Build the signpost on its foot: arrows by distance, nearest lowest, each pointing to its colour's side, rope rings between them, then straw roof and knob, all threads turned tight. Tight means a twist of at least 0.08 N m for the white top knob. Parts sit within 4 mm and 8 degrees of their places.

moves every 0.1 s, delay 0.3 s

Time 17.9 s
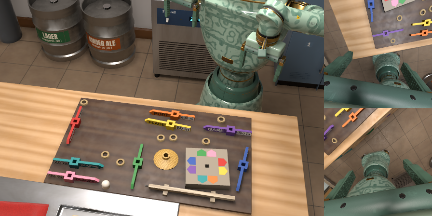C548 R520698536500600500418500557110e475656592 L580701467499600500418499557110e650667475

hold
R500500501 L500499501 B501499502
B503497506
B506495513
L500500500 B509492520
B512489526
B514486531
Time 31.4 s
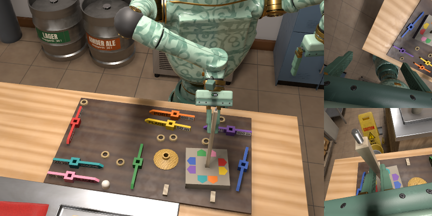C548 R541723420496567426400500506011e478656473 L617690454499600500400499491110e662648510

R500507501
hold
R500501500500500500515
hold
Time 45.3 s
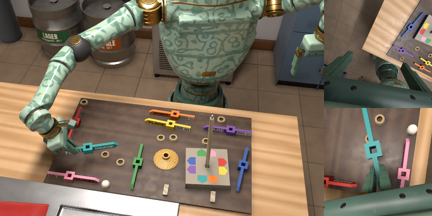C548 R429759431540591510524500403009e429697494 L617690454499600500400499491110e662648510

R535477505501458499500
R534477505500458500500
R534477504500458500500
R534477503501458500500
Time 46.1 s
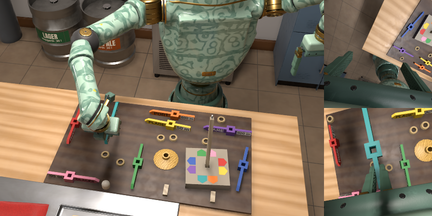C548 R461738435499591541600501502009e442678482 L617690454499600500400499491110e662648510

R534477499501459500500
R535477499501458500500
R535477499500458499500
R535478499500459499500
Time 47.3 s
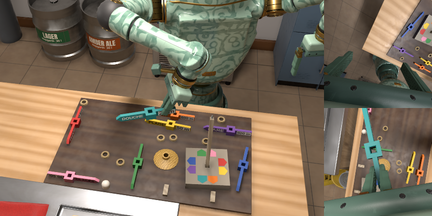C548 R507709433462591486466500594009e467650478 L617690454499600500400499491110e662648510

R540478499500460499500
R537479500500463499500
R532482500500467499500
R526489501500474500500
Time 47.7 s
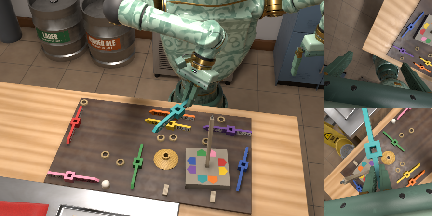C548 R523701432474591468421499562009e470647479 L617690454499600500400499491110e662648510

R519497501500480500500
R511506500500488500500
R504511501
R501508501500499499500
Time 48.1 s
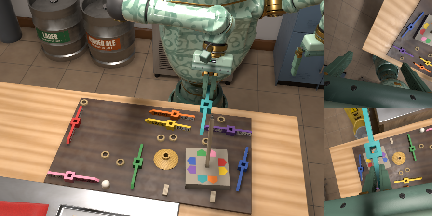C548 R537694432493591460401500517009e473646479 L617690454499600500400499492110e662648510

hold
hold
R500498501500501500500
R501496502500503501500
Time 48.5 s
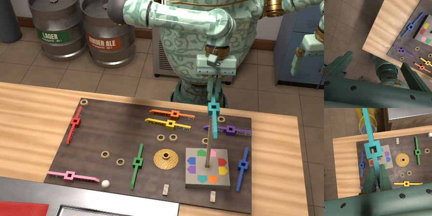C548 R540697432498592460400500505009e472648478 L617690454499600500400499492110e662648510

R502497505500505501500
R503500508499507500500
R502501507499506500500
R501502505500503500500
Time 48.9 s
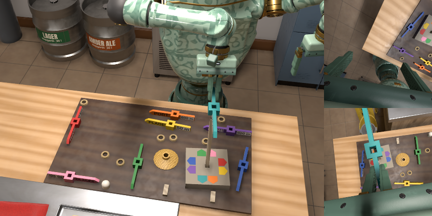C548 R541696432497592460400500507009e473648478 L617690454499600500400499491110e662648510

hold
R500500501500501500500
hold
hold
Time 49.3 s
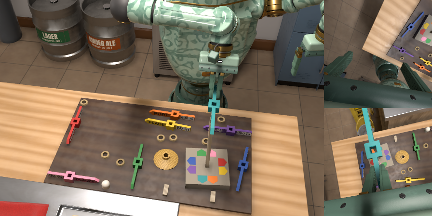C548 R541697435494591460401500515009e475647478 L617690454499600500400499491110e662648510

R500500501
R500502500500499499500
R500504500
R500504500
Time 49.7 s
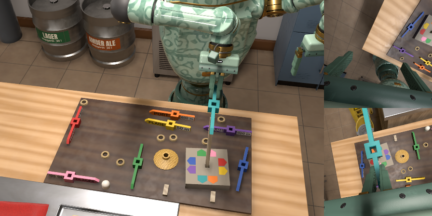C548 R542697435493591460401500516009e475647478 L617690454499600500400499492110e662648510

R501504500500499500500
R501504500
R500505501501500500500
R499505501
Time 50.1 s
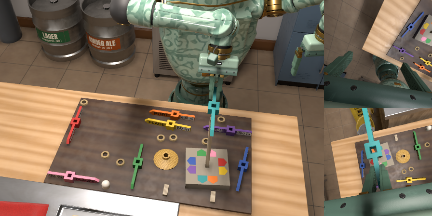C548 R542699435495591460401501515009e475648478 L617690454499600500400499492110e662648510

R499499500501500500500
hold
hold
hold
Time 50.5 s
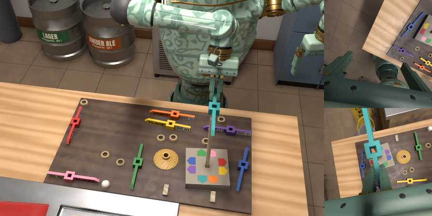C548 R542699435495591459401500514009e475648478 L617690454499600500400499492110e662648510

hold
hold
R500497501
R500495501
R500494501
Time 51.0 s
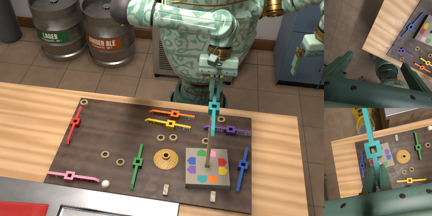C548 R542699435495591460401501514009e475648478 L617690454499600499400499491110e662648510

R500493501
R499489500500501500500
R497487500500503500500
R491491500500509500500
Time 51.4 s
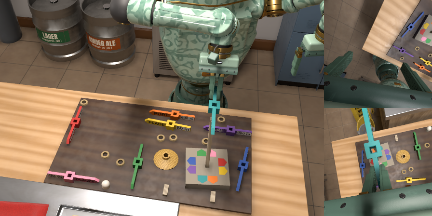C548 R542697435495591460401500514009e475647478 L617690454499600499400499491110e662648510

R484498501500516500500
R476506501500524500500
R469511501500530500500
R464508501500535500500
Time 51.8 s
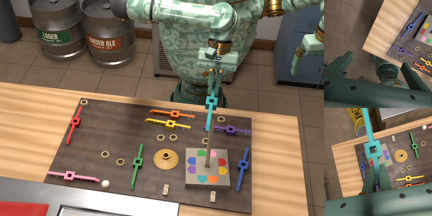C548 R539693435491591461403501524009e475645480 L617690454499600499400499492110e662648510

R463502501501536501500
R476499502501524501500
hold
hold
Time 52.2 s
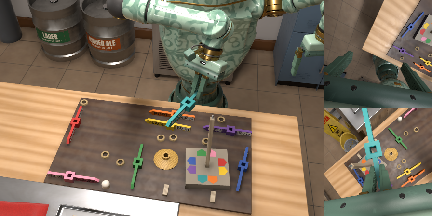C548 R525697435474592469424501565009e472645480 L617690454499600500400499492110e662648510

hold
R516500493500483500500
R532499488499466500500
R537493492499462499500
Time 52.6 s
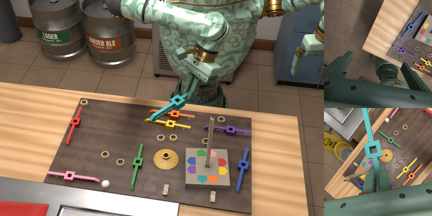C548 R521697435470592474434500575009e472644481 L617690454499600500400499491110e662648510

R533488498500466499500
R527490500500473499500
R520497500499480500500
R512506500499488500500
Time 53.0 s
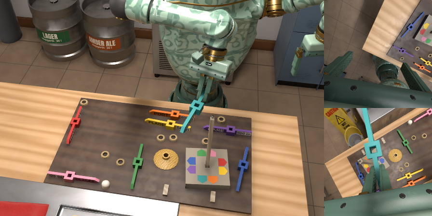C548 R534695432484592463408500540009e474645480 L617690454499600500400499491110e662648510

R505510501500495500500
R501507501
hold
R500500501
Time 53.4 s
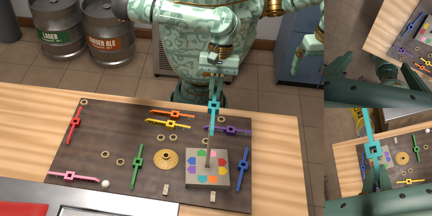C548 R541695431494591460401500515009e476646479 L617690454499600500400499492110e662648510

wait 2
R500500501500501499500
R501501501501502499500
R501503501501503500500
R502503500501504500500
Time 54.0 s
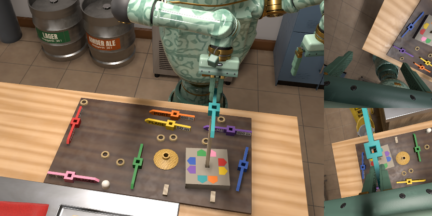C548 R541697432494592460401500515009e476647478 L617690454499600500400499491110e662648510

R501503500501504499500
R501504501501503499500
R500504501
R500505501
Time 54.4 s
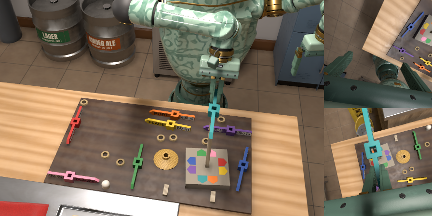C548 R542698432493592462402501520009e477647477 L617690454499600500400499491110e662648510

R500506501
R500499500
hold
hold
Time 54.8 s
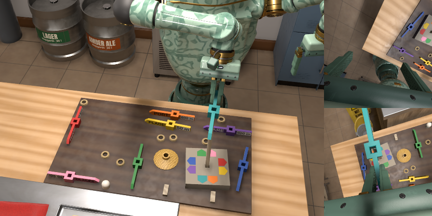C548 R542699432493592461402502522009e477648477 L617690454499600499400499492110e662648510

hold
hold
hold
R500497501
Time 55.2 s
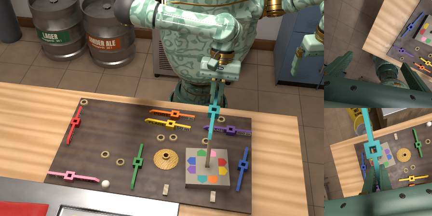C548 R542699431493593463402501522009e477648477 L617690454499600500400499492110e662648510

R500495501
R500494501
R499493501
R499489501500501500500
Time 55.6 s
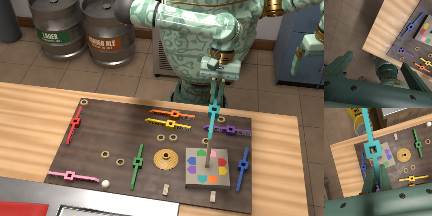C548 R542698432493593463402501522009e478647477 L617690454499600500400499491110e662648510

R497487500500503500500
R491491500500509500500
R484498501500516500500
R476506501500524500500
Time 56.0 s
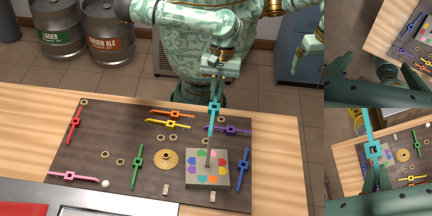C548 R542696432493593463402501522009e478646478 L617690454499600500400499491110e662648510

R470511501500530500500
R465508501500535501500
R464502501500537501500
R477499502500524500500
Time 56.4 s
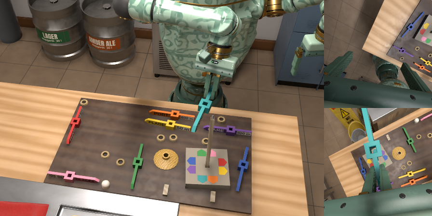C548 R536695432485593466410501544009e477644480 L617690454499600499400499492110e662648510

R492499501500508500500
R499499501
hold
hold
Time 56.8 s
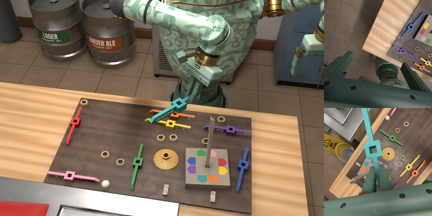C548 R522697432471593476440501580009e474644480 L617690454499600500400499492110e662648510

hold
R517500501500483500500
R534499501500466500500
R538493501499462500500
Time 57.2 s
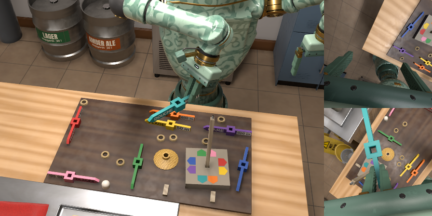C548 R522697432470593477440501580009e474644480 L617690454499600500400499491110e662648510

R533488501500467500500
R526490501500473500500
R520497500500480499500
R512506500500488499500
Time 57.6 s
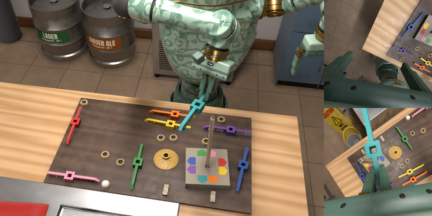C548 R535695432483592466411501546009e477644480 L617690454499600500400499491110e662648510

R505511500500495500500
R500508501
hold
hold
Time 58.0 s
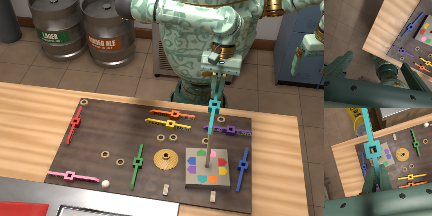C548 R542695432492593463402501522009e478645479 L617690454499600500400499492110e662648510

hold
R499496500500499500500
R498494499500496499500
R496496497501492499500
R495500497502490500500
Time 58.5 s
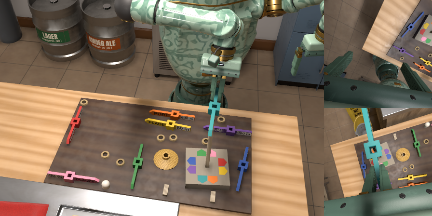C548 R542697432492593463402501522009e478645479 L617690454499600500400499491110e662648510

R495503497501491500500
R497504498501494500500
R498503500501497500500
hold
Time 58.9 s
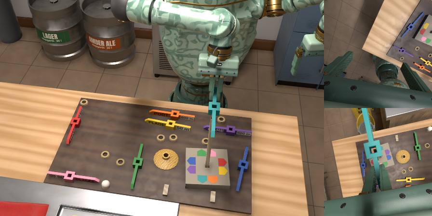C548 R541696431497593464401501510009e474647479 L617690454499600500400499491110e662648510

hold
hold
R502498504499502500500
R503497508499505500500
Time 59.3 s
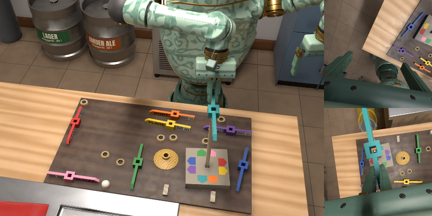C548 R540697430499594465400501506009e473647478 L617690454499600500400499491110e662648510

R504498510500506501500
R504501509500505501500
R502501505500503501500
R500500502
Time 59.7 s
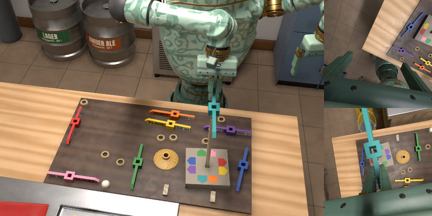C548 R541696433497594465401501512009e475646479 L617690454499600500400499491110e662648510

hold
hold
R498498497500498499500
R497497494500496499500
R496499492500495500500
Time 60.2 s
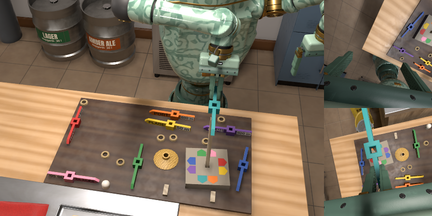C548 R542697434495593465401500514009e476646479 L617690454499600500400499492110e662648510

R496502492500495500500
R497502495500496500500
hold
R500499501500500500500
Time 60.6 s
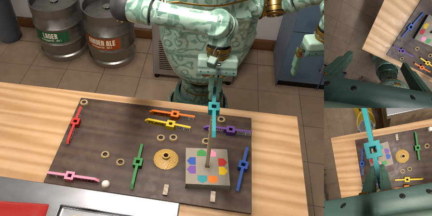C548 R541696432497594465400500509009e475646479 L617690454499600499400499492110e662648510

hold
hold
hold
R500502501e501504497
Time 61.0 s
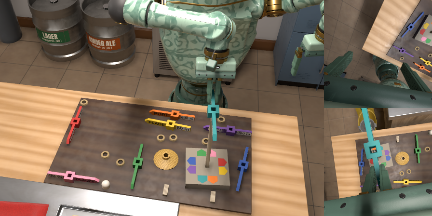C548 R540697430498594465400500506009e474647478 L617690454499600500400499491110e662648510

R500506501500500501500
R500509500
R501510501
R501511501
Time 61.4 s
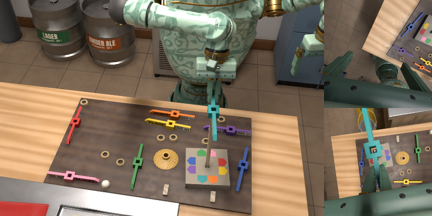C548 R540698431498594465400500506009e474648478 L617690454499600500400499491110e662648510

R500512501
R500516501
R500522502
R500531501
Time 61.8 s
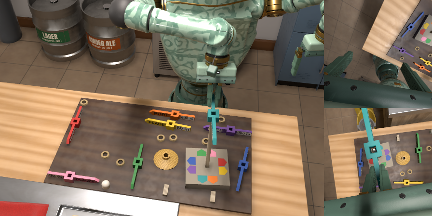C548 R540703431497594465400499506009e474650477 L617690454499600500400499492110e662648510

R501538502
R501540502
R501540502
R501540502
